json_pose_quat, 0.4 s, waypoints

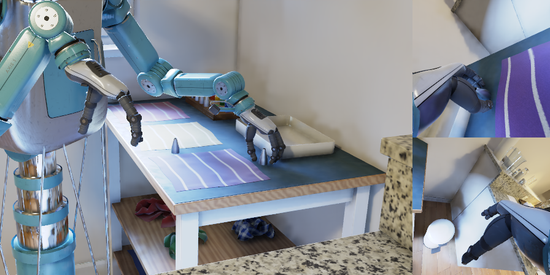R 401 -250 214, 0 0 -100, 100 0 0, 96, tips 15 -12 123, 21 106 124, 4 106 125. L 545 274 18, 10 -2 -99, -98 15 -10, 40, tips 15 -19 124, 21 -74 125, 4 -74 126. Base. Camera 928 -1029 508, -37 88 -31, 92 40 2
{"right": {"position": [0.401, -0.250, 0.214], "rotation": [0.000, 0.707, 0.707, 0.000], "gripper": 0.096, "thumb": [0.015, -0.012, 0.123], "index": [0.021, 0.106, 0.124], "middle": [0.004, 0.106, 0.125]}, "left": {"position": [0.545, 0.274, 0.018], "rotation": [0.034, -0.652, 0.756, -0.040], "gripper": 0.040, "thumb": [0.015, -0.019, 0.124], "index": [0.021, -0.074, 0.125], "middle": [0.004, -0.074, 0.126]}, "base": [0.000, 0.000, 0.000]}

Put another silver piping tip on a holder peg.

{"left": {"gripper": 0.025, "thumb": [0.015, -0.027, 0.124], "index": [0.021, -0.066, 0.125], "middle": [0.004, -0.065, 0.126]}}
